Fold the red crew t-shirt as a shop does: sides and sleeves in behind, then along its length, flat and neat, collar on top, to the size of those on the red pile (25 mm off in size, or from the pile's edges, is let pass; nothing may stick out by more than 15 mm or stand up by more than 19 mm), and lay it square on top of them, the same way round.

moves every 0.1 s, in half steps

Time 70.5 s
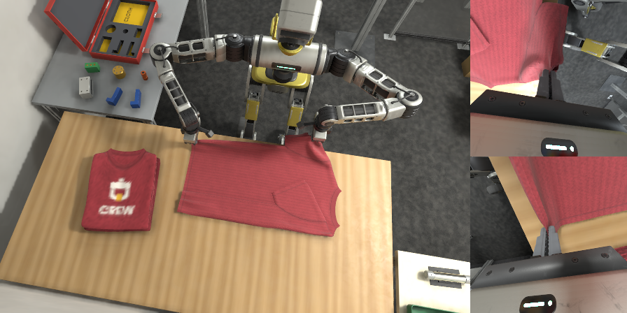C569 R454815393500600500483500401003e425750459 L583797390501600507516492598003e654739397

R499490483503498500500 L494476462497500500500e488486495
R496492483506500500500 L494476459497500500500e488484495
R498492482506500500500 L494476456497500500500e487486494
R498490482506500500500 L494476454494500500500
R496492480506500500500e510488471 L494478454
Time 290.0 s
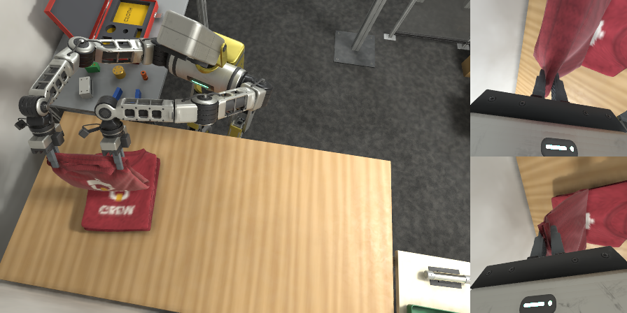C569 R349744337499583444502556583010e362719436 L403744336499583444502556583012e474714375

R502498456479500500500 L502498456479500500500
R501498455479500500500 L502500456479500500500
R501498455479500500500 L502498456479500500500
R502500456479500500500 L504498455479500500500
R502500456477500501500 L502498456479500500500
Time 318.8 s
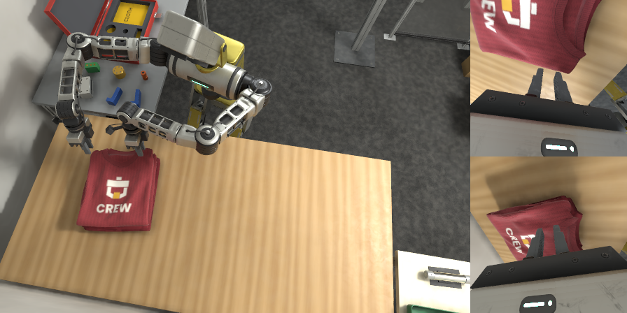C569 R352786369500596471502529596020e349737457 L405786367498596474506526596022e474740361

R501490469513500501500 L497490470508494500500
R502492474510500501500 L499492477506496500500
R501494482507500501500 L498494485506496500500
R501498490503500500500 L498496490503498500500
hold
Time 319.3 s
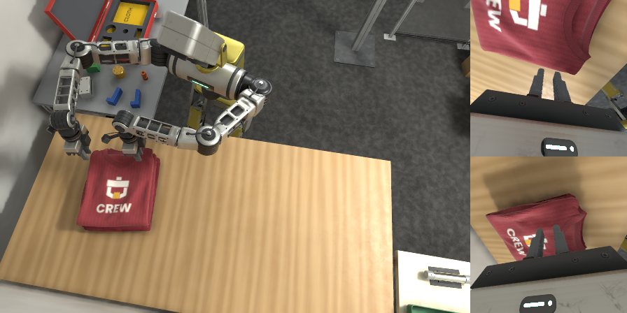C569 R353784363500598479502521598020e352735446 L404784362500598480502520598020e475740360

hold
hold
R493496505500500500506 L504498504500500500506
R488494508501500501519 L509492508503500500519
R482490514503500500500 L515486513
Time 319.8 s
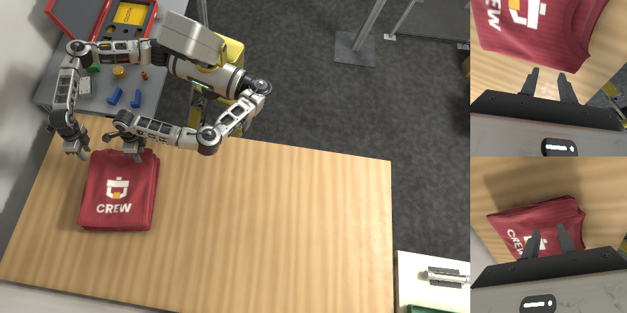C569 R351783364499598480502520598039e352735447 L405783363500598480502520598039e475740360

R477486517503500500517 L519484517503500500518e515486492
R470484521503500500500 L521480522506500500500e518480492
R467482524503500500518 L524478524507500501517e518476492
R464482524503500500500 L525478526506500500500e520478493
R464480524503500500517 L527478524507500498517e518478495
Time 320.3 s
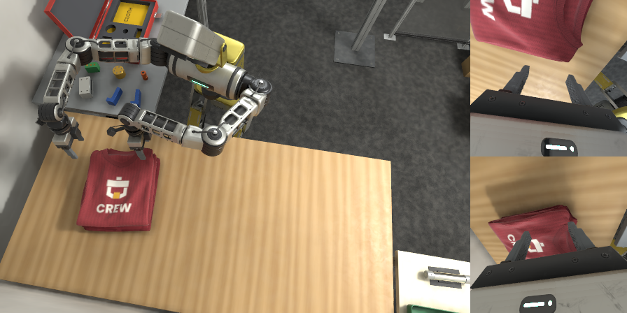C569 R344779369500598482502518598074e351734450 L411778368499599484502516599074e480735358

R466480526504500501500 L525476526507500498500e517478496
R467482524504500501513 L527476524506500500513e521476495
R469484523 L525478523506500500500e517480496
R473486518503502500506 L521482519506498500506
R479488514503502500500 L513488515506500500500
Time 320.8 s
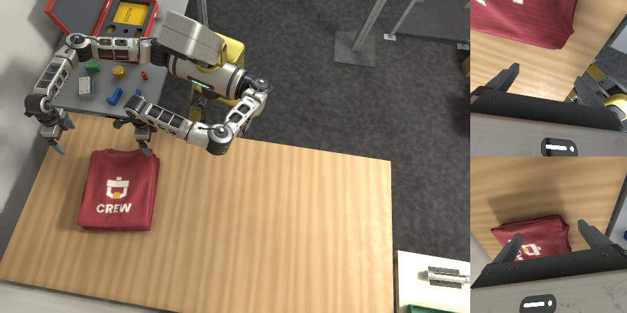C569 R335774376500599485502515599110e351733453 L418772374500599490502510599110e485729356

R486492509503500500500 L510492509
L506494505
R499500501
hold
hold
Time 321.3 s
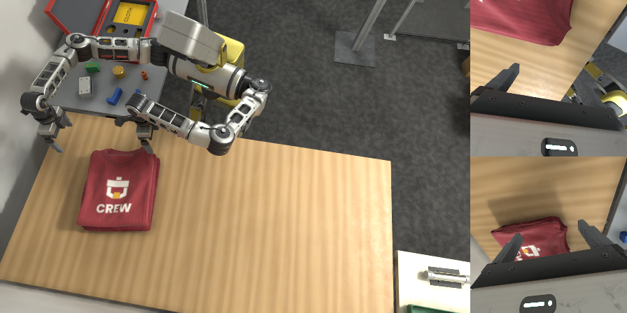C569 R333773377500599486502514599110e351733453 L419770376500600491502509600110e486729356

R507504493497500500494
R513508482497500500482
R523514472494500500500
R531520463492500500484
R538526456490500499500
